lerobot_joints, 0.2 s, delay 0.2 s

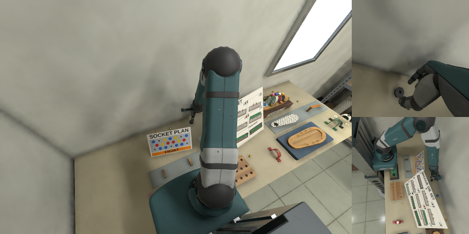R joints 24 39 120 -7 4, 513 -184 864, -12 10 -99, 88 -45 -15, 23, tips 15 20 124, 16 74 126, 6 43 74. Torso joints 676. Base. Head -23 52. Camera 9 144 1621, 57 -24 -79, -38 -92 0
{"j1.pos": 24.2, "j2.pos": 38.6, "j3.pos": 119.7, "j4.pos": -6.8, "j5.pos": 3.7, "grip.pos": 24, "thumb_x.pos": 15.4, "thumb_y.pos": 20.4, "thumb_z.pos": 124.1, "index_x.pos": 15.7, "index_y.pos": 73.7, "index_z.pos": 125.6, "middle_x.pos": 6.1, "middle_y.pos": 43.4, "middle_z.pos": 73.9, "t1.pos": 676.4, "forward.pos": 0.0, "left.pos": 0.0, "turn_left.pos": 0.0, "pan.pos": -22.6, "tilt.pos": 52.0}

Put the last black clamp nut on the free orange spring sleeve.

{"j1.pos": 24.1, "j2.pos": 39.8, "j3.pos": 119.2, "j4.pos": -7.7, "j5.pos": 3.5, "grip.pos": 25, "thumb_x.pos": 15.5, "thumb_y.pos": 19.9, "thumb_z.pos": 124.1, "index_x.pos": 15.6, "index_y.pos": 74.1, "index_z.pos": 125.6, "middle_x.pos": 6.0, "middle_y.pos": 43.5, "middle_z.pos": 73.4, "t1.pos": 676.4, "forward.pos": 0.0, "left.pos": 0.0, "turn_left.pos": 0.0, "pan.pos": -22.5, "tilt.pos": 52.0}
